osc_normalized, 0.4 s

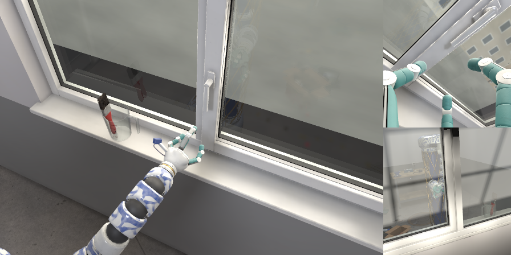R 352 -916 292, 64 -76 -4, -71 -62 34, 75, tips 0 -45 147, 42 20 146, -39 22 147. Camera -337 -663 1159, 63 -23 -74, -34 -94 0

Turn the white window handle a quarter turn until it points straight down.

[0.003, 0.010, -0.001, -0.004, -0.005, 0.000, -0.05, 0.000, 0.000, 0.000, -0.005, 0.008, -0.001, 0.000, 0.000, 0.000]
